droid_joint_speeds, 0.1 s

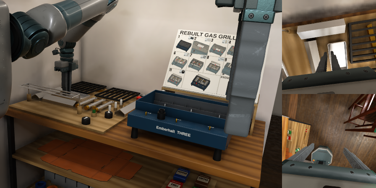R joints 116 19 -98 73 -66 98 -126, 668 -95 361, 0 0 -100, 0 -100 0, 128. L joints 151 66 71 97 69 51 12, -105 765 48, 0 0 -100, 13 99 0, 16. Torso joints 664. Base. Camera 644 -469 468, -26 92 -27, 95 29 8

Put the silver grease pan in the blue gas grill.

[0.00, 0.00, 0.00, 0.00, 0.00, 0.00, 0.00, 0.00, 0.00, 0.04, 0.04, -0.03, 0.02, -0.04, 0.00, 0.88, 0.000, 0.000, 0.000, 0.00]
